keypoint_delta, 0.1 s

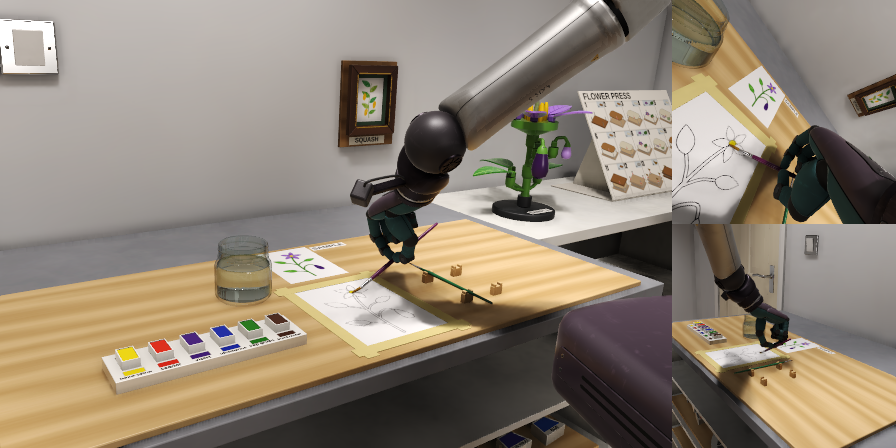R 104 313 869, 23 96 15, -51 -1 86, 0, tips 18 37 106, 19 53 108, 7 44 65, -10 42 58, -21 40 53. Base. Camera 359, 1 28 96, 100 -4 0

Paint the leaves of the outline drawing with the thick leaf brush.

R503501503501499496497499504t500503499i501496498m500500501r500500500l501500500 B500500500
